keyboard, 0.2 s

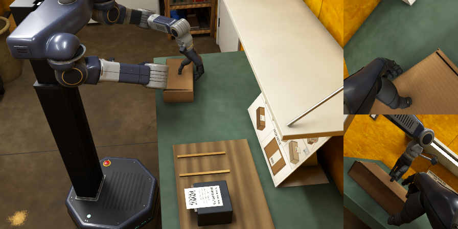R -128 935 1292, 55 82 18, 78 -57 25, 60, tips 15 -4 124, 15 99 125, 6 43 74, -10 41 66, -21 39 60. L 30 964 1349, -36 93 2, -93 -36 4, 66, tips 15 -6 124, 21 -87 125, 4 -87 125, -13 -87 121, -27 -90 109. Base. Camera 1870, -3 67 74, 100 5 0

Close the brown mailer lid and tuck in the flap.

R> a1 r8 s13 z4 thumb 0 -1 0 index 0 1 0 L> a1 f3 l5 x2
